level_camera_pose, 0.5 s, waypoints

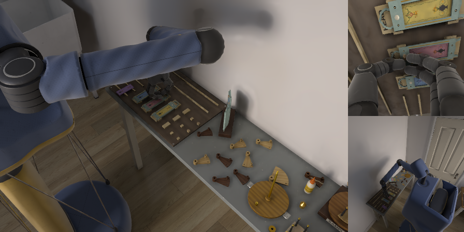R -133 1209 1208, 1 100 -1, -89 0 -46, 0, tips 0 -13 158, 15 10 160, -15 7 160. Base. Camera 2033, -4 75 66, 100 5 0
R467802552501600499411500454000t500500500i500500500m500500500 B500500500

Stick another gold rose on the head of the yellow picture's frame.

R467802552501600499411500454014t500493500i500507500m500510500
